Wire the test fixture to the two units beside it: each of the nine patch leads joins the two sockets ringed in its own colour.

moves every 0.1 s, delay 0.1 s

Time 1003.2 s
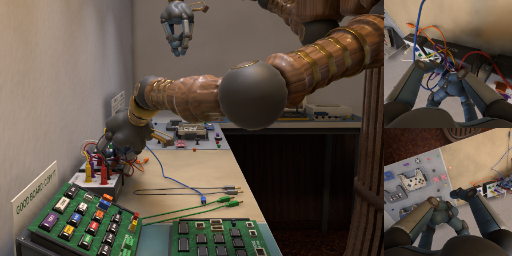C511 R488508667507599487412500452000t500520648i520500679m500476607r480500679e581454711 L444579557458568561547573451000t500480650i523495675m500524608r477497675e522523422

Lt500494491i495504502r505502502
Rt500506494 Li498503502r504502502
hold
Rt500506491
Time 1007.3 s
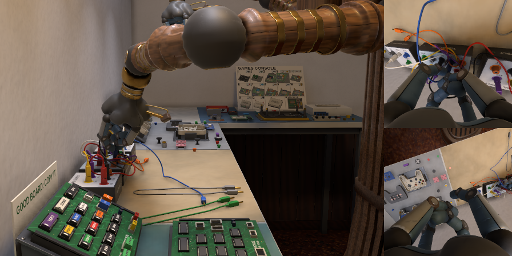C511 R489508666507599487412500452000t500520649i520500679m500476607r480500679e580454711 L444576558469589533561545435000t500480648i511493673m500524608r490493672e507501440

L500532499t500494492
L499532500
Rt500506491 L499529501t500494494
L498519502
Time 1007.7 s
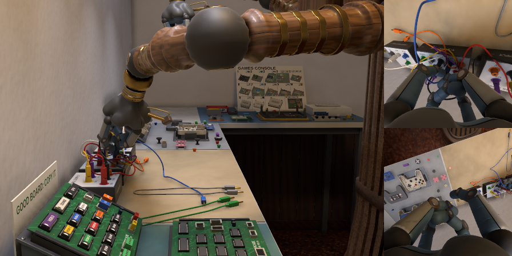C511 R489508666507599487413500452000t500520650i520500679m500476607r480500679e580454711 L445577557469589533561546435000t500479647i511489672m500524607r490490671e507502439

L497509503
L497501503
L498497502t500494495e496494508
Rt500506494 L500498501e497495506
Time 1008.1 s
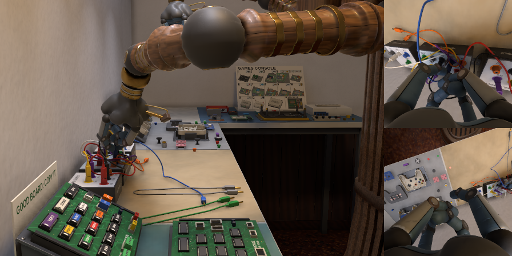C511 R488509667508599487412500452000t500520648i520500679m500476607r480500679e580454711 L443575559471590532562544434000t500480649i511497674m500524607r491497673e506500441

Rt500506495 Lt500494492i480501488r518501488e498497504
L502500499r519500487
Rt500506494
Li481501487
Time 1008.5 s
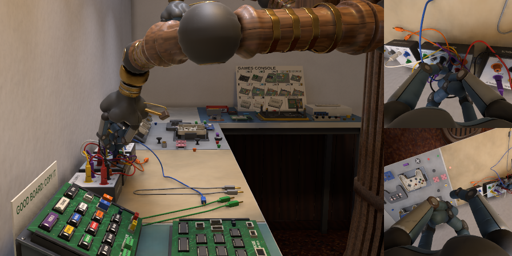C511 R488508667507599487412500452000t500520650i520500679m500476607r480500679e581454711 L443575559471590532562543434000t500480648i510498674m500524607r490499674e506499442

Rt500506491
Lt500494494i503500499r498500499
Lt500494495i510500501r490500501
hold
Lt500494495i510500500r490500500
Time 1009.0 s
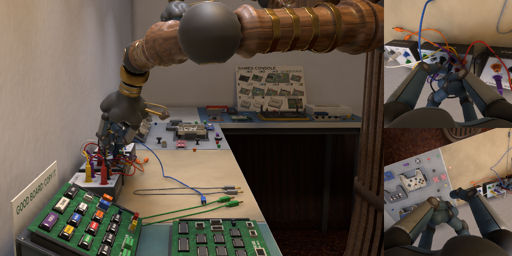C511 R488508667507599487412500452000t500520648i520500679m500476607r480500679e581454711 L443575559471590531562543434000t500480650i517498675m500524607r484499674e506499442

Rt500506494 Lt500494494i507501502r492500503
Rt500506495 Lt500494492i502501503r497501504
Lt500494491i497501503r502501503
Rt500506494 Li497501502r503501502
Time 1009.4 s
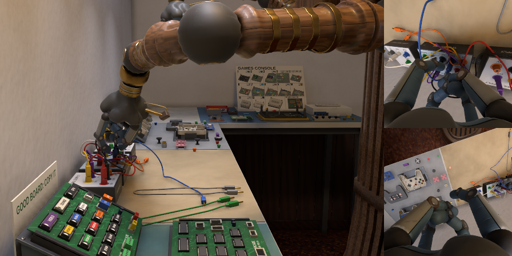C511 R488508667507599487412500452000t500520650i520500679m500476607r480500679e581454711 L443575559471590531562543434000t500480648i522499678m500524608r478499678e506499442

Li498501501r502501501
Rt500506491
Lt500494494
hold
Lt500494495
Lt500494495
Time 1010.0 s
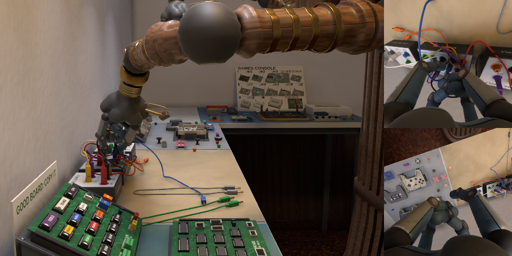C511 R488508667507599487412500452000t500520648i520500679m500476607r480500679e581454711 L443575559471590531562543434000t500480649i520500679m500524607r480500679e506499442

R501500498t500506494 L502499498
R499507492499501501500t500506495 L507495493499500499500t500494491
R497515484499502502500 L513489486498500498500
R494523477498502503500t500506494 L518481480495500496500
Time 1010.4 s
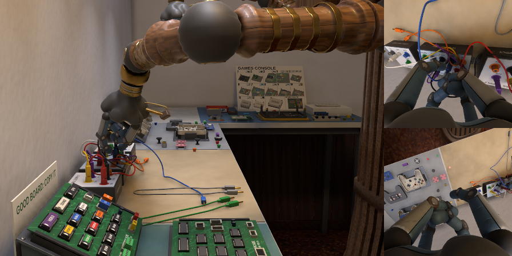C511 R488511665506599486412499453000t500520650i520500679m500476607r480500679e580456712 L445574557472591530563541434000t500480649i520500679m500524608r480500679e507497439

R492528472497503504500 L522474475493500492500t500494493
R492532470497504504500t500506491e487518502 L521472468493498491500e505474488
R491534468497504504500e486517501 L520472463495496491500t500494494e509476482
R491534467496503505500e485520501 L520473460497494491500t500494494e514481478
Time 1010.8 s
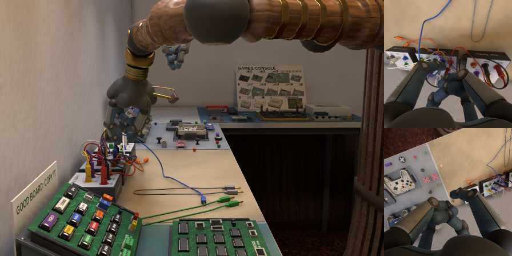C511 R483524652501598482410493457000t500520649i520500679m500476607r480500679e575463713 L454563544481596522568529432000t500480649i520500679m500524607r480500679e511486432

R491533467496503505500e485521501 L520474459498494491500t500494495e516485476
R491534467497504505500e483522500 L519474458499494491500e518486475
R490534467497504505500t500506494e482522499 L519475458499494492500e519487475
R490533467496504505500t500506495e481522498 L519475457499493492500t500494491e522490474
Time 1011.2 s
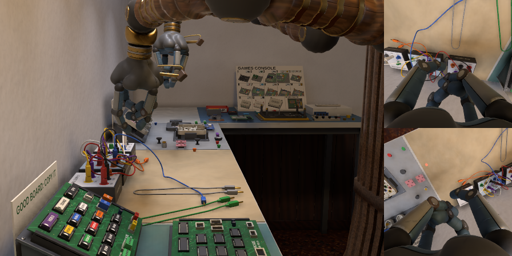C511 R478540638493597477409485463000t500520648i520500679m500476607r480500679e568472713 L462552526491598518577519438000t500480650i520500679m500524608r480500679e520479420

R490533466496504505500t500506495e481522497 L519475457500493492500e523490475
R490533466497503506500e479522496 L518476457500493492500t500494491e524489477
R491533466497503506500e478522494 L518475457500493492500e525491477
R490532466497504506500t500506491 L519475457501493492500t500494494e526493477
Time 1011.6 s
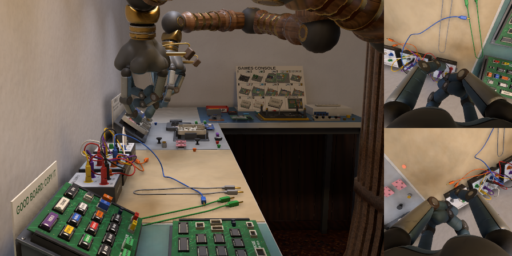C511 R473555623485595473408477468000t500520650i520500679m500476607r480500679e559481711 L470541508499598517584510447000t500480648i520500679m500524607r480500679e532474408

R490532465497504506500t500506491 L519476457501493492500e527493478
R490532465497504506500 L519476457501493492500t500494494e528493479
R490533467497504505500 L519476457502492492500t500494494e529492481
R491533469498503505500t500506494 L518475457502492493500t500494494
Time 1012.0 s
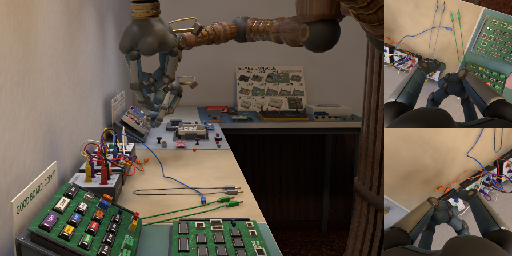C511 R467570607477592470408469475000t500520648i520500679m500476607r480500679e549491707 L479530489508598520590502457000t500480650i520500679m500524607r480500679e546471397

R492533473498503505500 L518476456502493493500
R495530482t500506495 L519476456502492493500t500494491
R497524490500501502500t500505495 L519476457502492493500e528493487
R499514496500501502500 L519477458502492493500e527492489
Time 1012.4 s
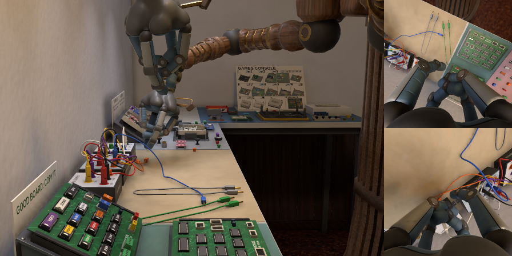C511 R464584597471590469409464479000t500520650i520500679m500476607r480500679e543502703 L487520470514596525595494468000t500480649i520500679m500524608r480500679e561468389

R500506500 L518477459502492493500t500494493e524494491
Rt500506491 L516479464502493494500e520496493
L513483470502495496500t500494494e517496495
L507491483501497497500t500494494
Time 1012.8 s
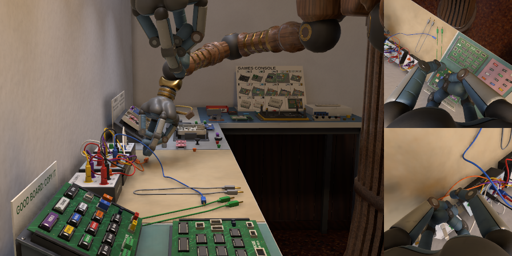C511 R463587596470590469410463479000t500520648i520500679m500476607r480500679e543504703 L494511453519593530597487478000t500480648i520500679m500524607r480500679e572466385

Rt500506493 L503497495t500494495
hold
Rt500506494
Rt500506494 Lt500494491
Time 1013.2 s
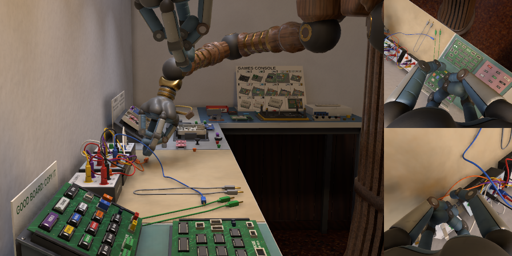C511 R463587597470590469410463479000t500520648i520500679m500476607r480500679e543504703 L495509450521593531597485480000t500480650i520500679m500524608r480500679e573466385

Rt500506495
L502499501t500494491
R502500501t500506494 Lt500494493
Rt500506491
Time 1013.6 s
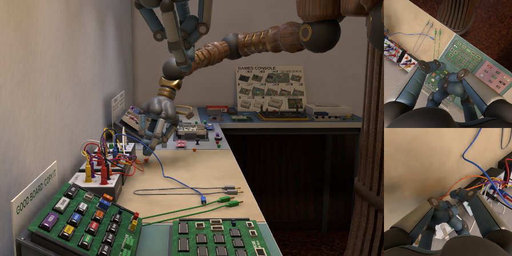C511 R463587597470590469410463479000t500520650i520500679m500477607r480500679e543504703 L495509451521593531597485480000t500480648i520500679m500524607r480500679e573466385

R501499501 L501499501t500494494
Lt500494494
Lt500494495
R500502501
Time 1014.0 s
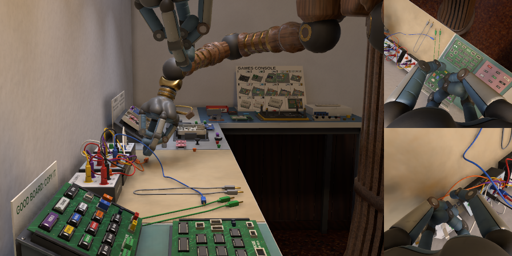C511 R464587597470590469410463479000t500520648i520500679m500476607r480500679e543504703 L495509451521593531597485480000t500480650i520500679m500524607r480500679e573466385

R497507503t500506494
R495511503t500506495 Lt500493491
R496511503499499500500
R497510503t500506494 Lt500494491
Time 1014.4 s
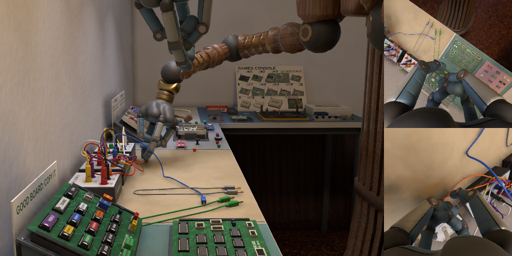C511 R462590598470590468410463479000t500520650i520500679m500476607r480500679e543506703 L495509451521593531597485480000t500480649i520500679m500524608r480500679e573466385

R499509502e498504498
R501508500t500506491 Lt500494493
R501505500 Lt500494494
R506503500 Lt500494494
